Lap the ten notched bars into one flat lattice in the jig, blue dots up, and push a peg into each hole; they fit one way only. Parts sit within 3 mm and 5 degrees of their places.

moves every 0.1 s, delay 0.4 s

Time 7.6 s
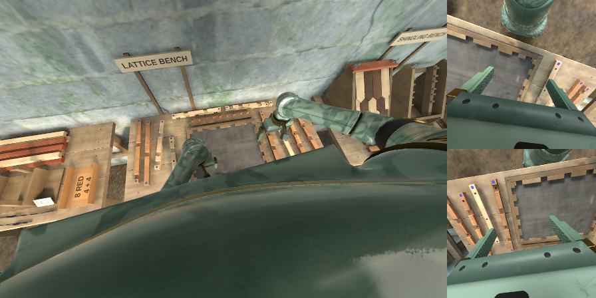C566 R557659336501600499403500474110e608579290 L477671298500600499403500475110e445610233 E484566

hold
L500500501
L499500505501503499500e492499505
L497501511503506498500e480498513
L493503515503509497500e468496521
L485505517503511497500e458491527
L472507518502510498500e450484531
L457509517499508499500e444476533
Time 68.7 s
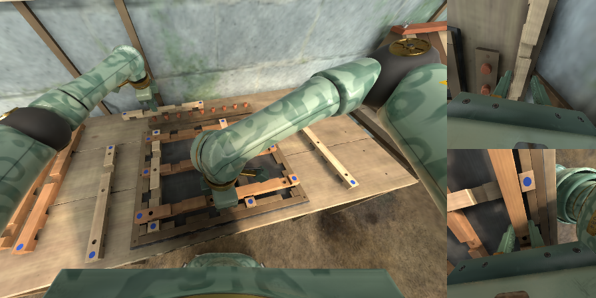C554 R499606284501600500522499402027e564531305 L426605383493596526478473594041e410553299 E500554

R500503499
R500504499500501501500
R500504499
R500503499500500501500
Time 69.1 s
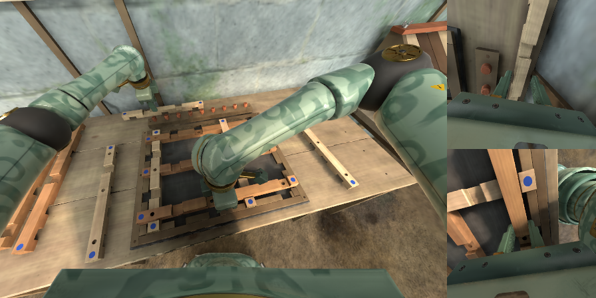C554 R499609284501600500522499403027e564533305 L426605383493596526478473594041e410553299 E500554

R500502500
hold
hold
hold
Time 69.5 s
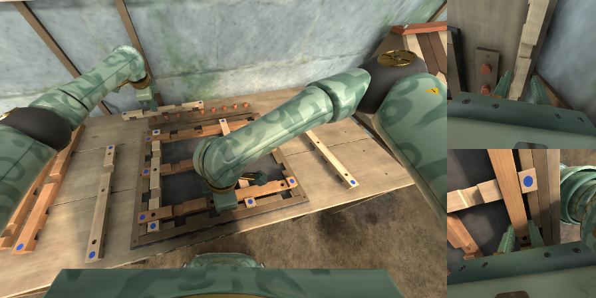C554 R498611284500600500522500402027e565534305 L426605383493596526478473594041e410553299 E500554

L499504502
L499509505
L499513505
L499515504
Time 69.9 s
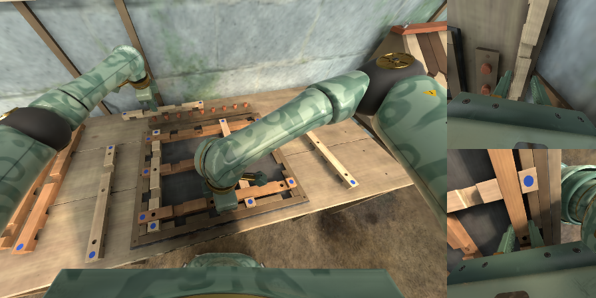C554 R499611284500600500522500402027e565535305 L426605383493596526478473594041e410553299 E500554

L500514502
L500511500
L500506499
L500502499
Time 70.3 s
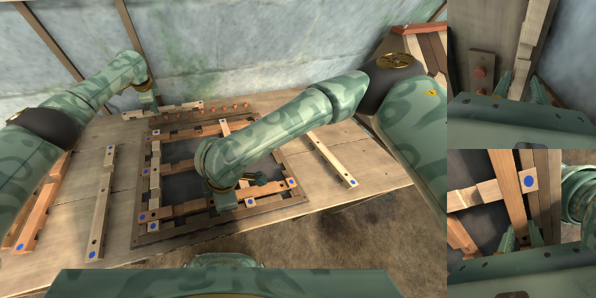C554 R499611284500600500522500402027e565535305 L425611385493596526478473594041e414555300 E500554

hold
L500499500500500500460
hold
hold
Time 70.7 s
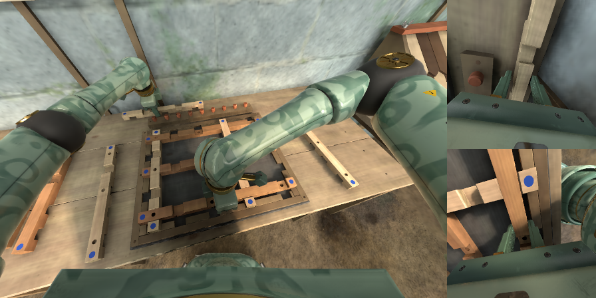C554 R499611284500600500522500402027e565535305 L425614385493596526478473594041e415556300 E500554

hold
hold
hold
R500499499500500500512 L500495499
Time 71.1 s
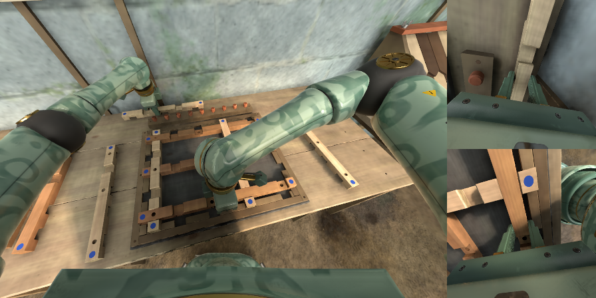C554 R499611284500600500522500402027e565535305 L425614386493596526478473594030e415556300 E500554

L500487499
L500476499
R500498500 L502467497
R501492499 L504468491500498500500
R501485499 L506474484499494500500
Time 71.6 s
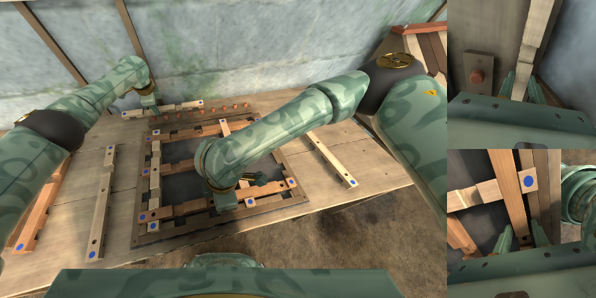C554 R499611284500600500522500402039e565535305 L425611385493596526478473594028e414555300 E500554

R501473500500501500500 L509483476498489500500e483494493
R502463502500502500500 L513491469497484499500e483496492
R509463505500505500500 L517497459496477498500e483498492
R517470510500508500500 L521501452495472497500e484497492
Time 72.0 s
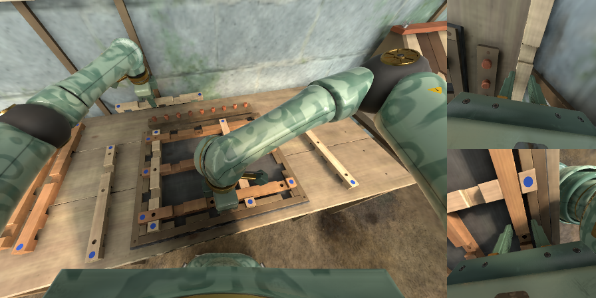C554 R499608283500600500522500402039e565532305 L427599382492596525474473593028e409552299 E500554

R525480516500512500500 L524502446494468496500
R532490522500516500503 L526502443494465495500
R541496527500521499500 L526502442494464494500
R548499532500525499500e549504483 L527502441495464494500
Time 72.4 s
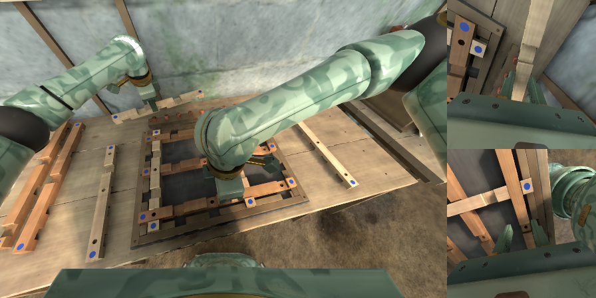C554 R503593286499600500514500401039e572520303 L434597365486597518444478580028e401550295 E500554

R551500534500527500500e549506479 L527502441496464494500
R552501535500527500500 L527502442496464493500
R552500535500527499500 L527504443497465493500
R551500535500527499500 L526506447498468494500
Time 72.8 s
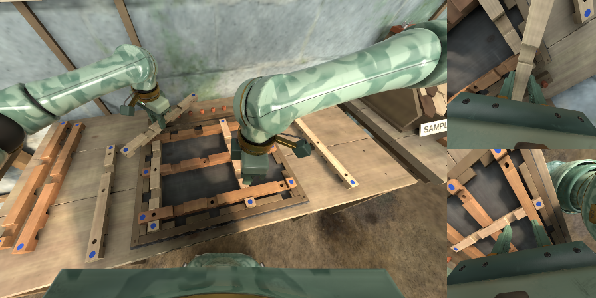C554 R520590298500600500484500401042e592519296 L445598340488599505410487541028e395546292 E500554

R552501536501527499500 L523509453499477495500
R552501536501527499500 L518511462499486497500
R552501536501527499500 L512510473499493498500
R552500536500527499500 L508506483
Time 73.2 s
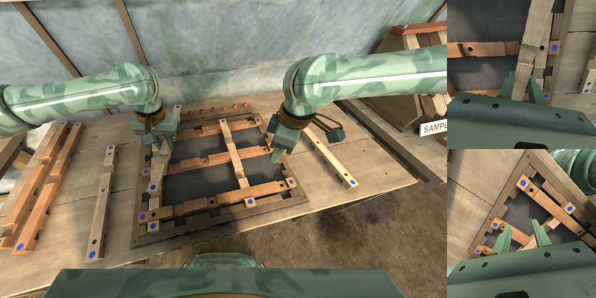C554 R544590314499600499445499417042e609520285 L456600316496600498401496490028e391542290 E500554

R551500536500526499500 L504503492
R551500536501524499500
R546500532501516499500 L500499499
R540500528501509499500
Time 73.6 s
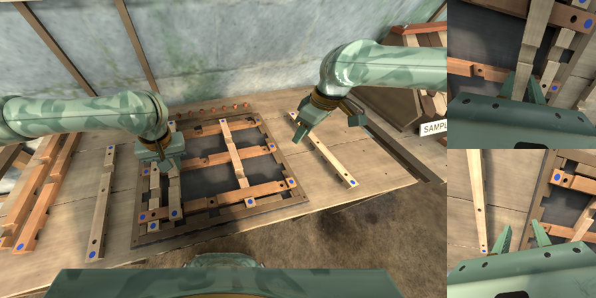C554 R567591329499600499416499446042e617523278 L462604304500600497403499477028e391544290 E500554

R528500520
R517500512
R508500506
hold
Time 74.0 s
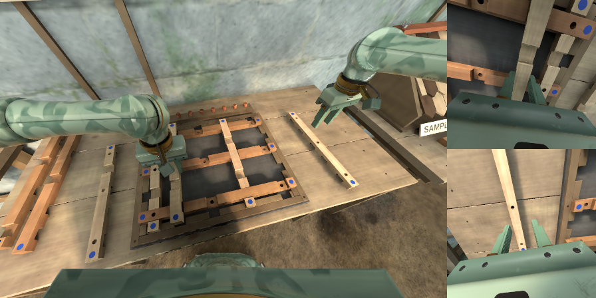C554 R588591343499600499405499469042e618525278 L462604303500600497403499477028e391544290 E500554

hold
hold
hold
L500500500
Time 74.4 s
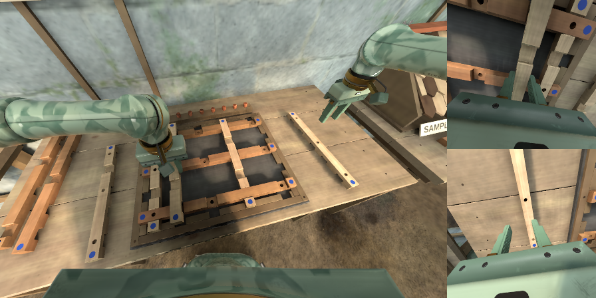C554 R592591346500600500405500470042e618526279 L462604303500600497403499477028e391544290 E500554

L500502500500500501500
L500503499500500502500
L500504499500500502500
L500504500
L499505500
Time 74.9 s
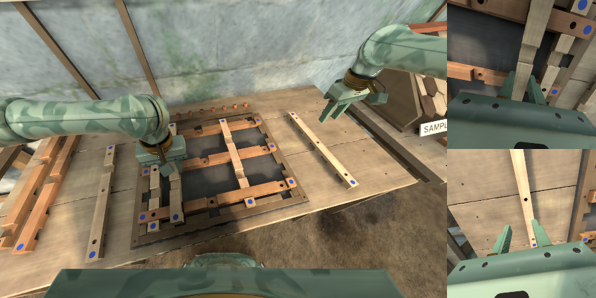C554 R592591346500600500405500470042e618526279 L462604303500600497403499477028e392544290 E500554

L499505499
L500504499
L500503500
L500503500501500500500
